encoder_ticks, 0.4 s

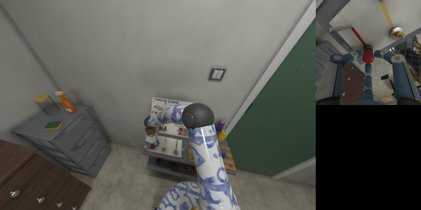R joints -26 43 26 102 -27 42 -145, 389 337 62, -1 0 -100, -86 -51 1, 34, tips 0 -26 147, 21 12 147, -22 12 147. Torso joints 550. Base. Camera 21 177 784, 73 23 -65, 30 -95 0
1755,2537,2348,3207,1743,2524,404,34,0,-26,147,21,12,147,-22,12,147,550,0,0,2048

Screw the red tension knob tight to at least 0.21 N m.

1750,2535,2341,3207,1752,2523,430,22,0,-18,147,16,9,147,-16,9,147,550,0,0,2048
